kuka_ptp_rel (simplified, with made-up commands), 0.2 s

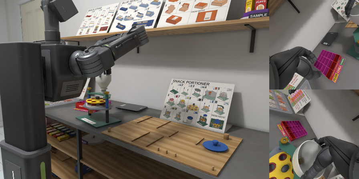R joints 117 17 -102 110 77 -67 78, 466 62 295, -2 -1 -100, 93 36 -2, 81, tips 13 -18 100, 17 94 101, 3 93 103, -11 90 102, -24 87 86. L joints 136 77 -122 103 101 -64 1, 503 366 331, 0 0 -100, -92 39 0, 32, tips 12 -17 105, 20 -62 106, 5 -61 105, -8 -34 55, -18 -33 50. Torso joints 752. Base. Camera -536 -783 420, 85 51 -16, 52 -86 1

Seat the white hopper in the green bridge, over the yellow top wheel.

R: PTP_REL {A1 -0.38, A2 -0.10, A3 -0.27, A4 0.20, A5 -0.63, A6 0.15, A7 0.45}
L: PTP_REL {A1 0.01, A2 0.05, A3 0.00, A4 0.01, A5 -0.01, A6 -0.02, A7 -0.03}
L: GRIP(32.2)
